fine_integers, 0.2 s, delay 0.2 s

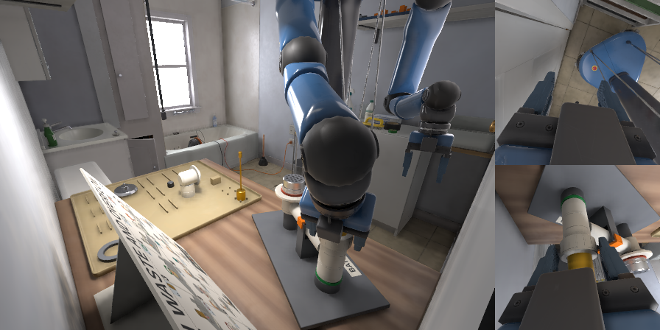R 589 -199 991, -44 27 -86, -52 -86 0, 65. L 309 155 970, 11 -3 -99, -64 -77 -5, 70. Base. Camera 925 -356 1268, -92 0 -39, 0 100 -1
58909,-19856,99071,-27882,7771,7712,6540,30873,15521,97013,-29350,10677,-1833,7000,0,0,0

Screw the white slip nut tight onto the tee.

58819,-20043,99012,-27276,9123,7456,5290,30836,15475,97039,-29345,10676,-1840,7000,-4,-2,-2
